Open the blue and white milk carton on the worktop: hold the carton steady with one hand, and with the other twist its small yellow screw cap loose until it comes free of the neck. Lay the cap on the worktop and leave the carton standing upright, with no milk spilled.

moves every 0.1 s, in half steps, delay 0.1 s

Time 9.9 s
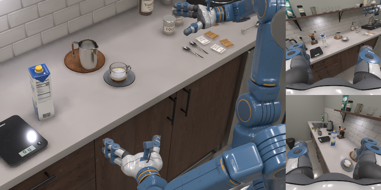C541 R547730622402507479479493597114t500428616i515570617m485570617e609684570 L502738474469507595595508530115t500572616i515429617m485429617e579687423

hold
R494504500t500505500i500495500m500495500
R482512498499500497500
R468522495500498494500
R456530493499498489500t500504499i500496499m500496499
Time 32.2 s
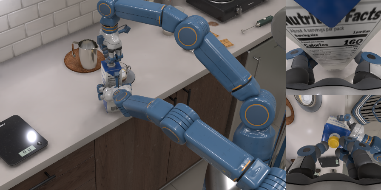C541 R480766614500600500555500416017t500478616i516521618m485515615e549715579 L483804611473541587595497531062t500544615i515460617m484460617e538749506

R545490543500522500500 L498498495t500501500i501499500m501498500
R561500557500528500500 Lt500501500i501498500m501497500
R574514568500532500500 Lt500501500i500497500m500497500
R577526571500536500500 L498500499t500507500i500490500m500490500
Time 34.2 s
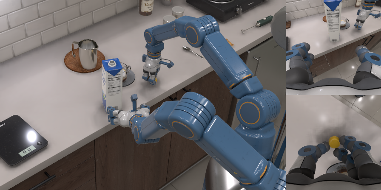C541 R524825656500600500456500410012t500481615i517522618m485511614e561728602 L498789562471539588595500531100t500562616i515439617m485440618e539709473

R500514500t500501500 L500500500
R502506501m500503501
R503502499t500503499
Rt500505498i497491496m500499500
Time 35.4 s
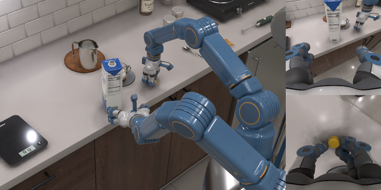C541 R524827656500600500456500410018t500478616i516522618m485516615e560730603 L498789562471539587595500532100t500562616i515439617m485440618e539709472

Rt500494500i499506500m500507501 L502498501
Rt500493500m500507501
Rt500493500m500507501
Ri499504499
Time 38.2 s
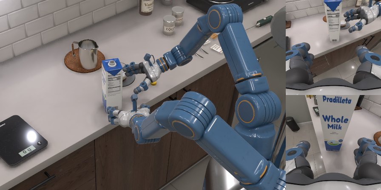C541 R503801621413539471468500595105t500436616i515563618m485563617e580716604 L498789563471539587595500532100t500562616i515439617m485440618e539709473

hold
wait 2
R503500499
hold
hold
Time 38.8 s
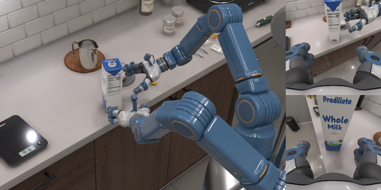C541 R503801621413539471468500595105t500436616i515563618m485563617e580716604 L498789563471539587595500532100t500562616i515439617m485440618e539709473

hold
R489502496500502500500t500506500i500495500m500494500
R474506491t500511500i500489500m500489500
R462510487t500509500i500492500m500492500
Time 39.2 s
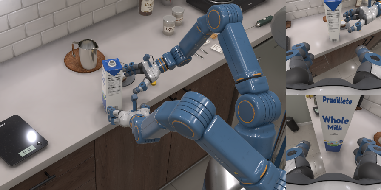C541 R501801620412539472469500595101t500438616i515561618m485561617e579716604 L498789563471539587595500532100t500562616i515439617m485440618e539709473

R454510486t500504501i500497501m500496501
R450508485500502500500t500501500i500499500m500498500
R453506484t500501500
R460502486t500507500i500495500m500494500
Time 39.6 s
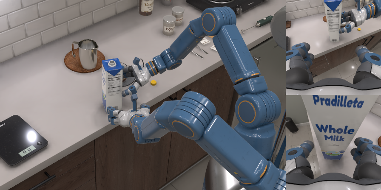C541 R491804617412539472470500595088t500444616i515556618m485554618e574719604 L498789563471539587595500532100t500562616i515439617m485440618e539709473

R470500490t500501500i500500499m500498500
R483500494t500501500
Rt500506500i500495500m500494500
Rt500500499i500498500m500500499
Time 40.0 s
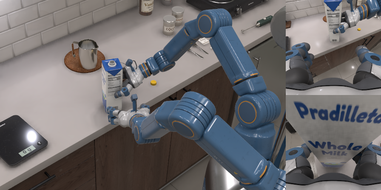C541 R485804616412539472470500595083t500447616i515554617m485552617e571721604 L498789563471539587595500532100t500562616i515439617m485440618e539709473

Rt500502500i500497500m500497500
Rt500507500i500493500m500493500
Rt500505500i500495500m500494500
Rt500510500i500491500
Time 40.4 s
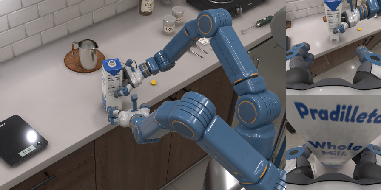C541 R486804616412539472470500595072t500453616i515548618m485546617e571721604 L498789563471539587595500532100t500562616i515439617m485440618e539709473

Rt500505500i500490500m500495500
Rt500505500i500495500m500500501
Rt500501500i500499500m500498500
Rt500507498i500496499m500494499
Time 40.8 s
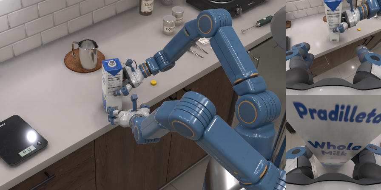C541 R486804616412539472470500595065t500456616i515544618m485545618e571721604 L498789563471539587595500532100t500562616i515439617m485440618e539709473

Rt500512497i500491498m500489498
Rt500515496i500488498m500487498
hold
Rt500514497i500487498m500487498
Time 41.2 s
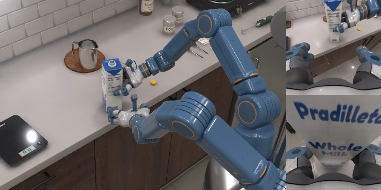C541 R485804615412539472470500595061t500459615i515543617m485543617e571721604 L498789563471539587595500532100t500562616i515439617m485440618e539709473

R502498501t500514497
hold
hold
hold
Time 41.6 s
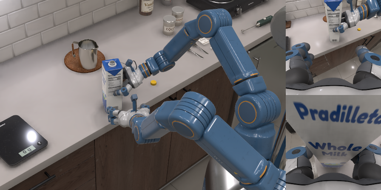C541 R485804615412539472470500595061t500459615i515542617m485542617e571721604 L498789563471539587595500532100t500562616i515439617m485440618e539709473

hold
hold
R503498503
hold
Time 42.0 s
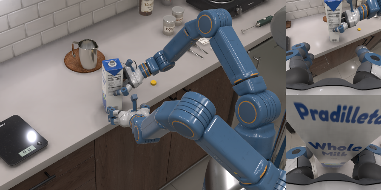C541 R485804615412539472470500595061t500459615i515542617m485542617e571721604 L498789563471539587595500532100t500562616i515439617m485440618e539709473

R502498501
hold
R500496500
R498490499
